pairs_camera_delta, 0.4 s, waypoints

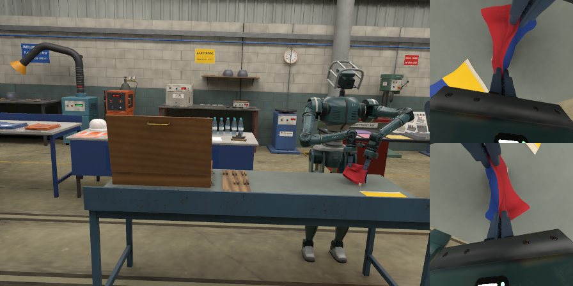R 918 148 2172, -4 100 1, -68 -2 -73, 3. L 987 164 2100, -23 96 18, 68 3 73, 3. Base. Camera 663, 3 -98 -20

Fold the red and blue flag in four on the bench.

R: position x=-7 y=+3 z=-15 rotation rx=-1.8 ry=-14.1 rz=-1.2 grip=-3 | L: position x=+8 y=-1 z=+4 rotation rx=-1.6 ry=-14.1 rz=-0.8 grip=-3 | base forward=+0 left=+0 turn_left=+0.0
